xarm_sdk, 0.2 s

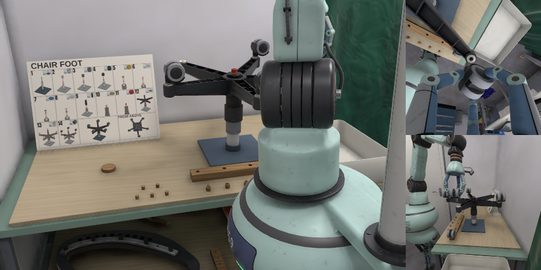R -283 -439 361, -15 5 -99, -99 2 15, 44, tips 0 -27 145, 28 15 146, -28 15 146. Base. Camera 294 576 581, -21 -89 -40, -97 24 -2
arm.set_servo_cartesian([-282.5, -439.0, 361.2, 171.1, 2.9, -91.6])
arm.set_gripper_position(262)
arm.move_thumb(0.0, -26.8, 145.4)
arm.move_index(27.8, 15.2, 146.3)
arm.move_middle(-27.6, 14.7, 146.3)
base.move(0.0, 0.0, 0.0)

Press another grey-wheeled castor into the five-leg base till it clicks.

arm.set_servo_cartesian([-290.0, -448.9, 361.4, 171.0, 2.8, -91.6])
arm.set_gripper_position(175)
arm.move_thumb(0.0, -7.6, 136.5)
arm.move_index(-1.0, 1.7, 132.3)
arm.move_middle(2.4, 1.6, 132.3)
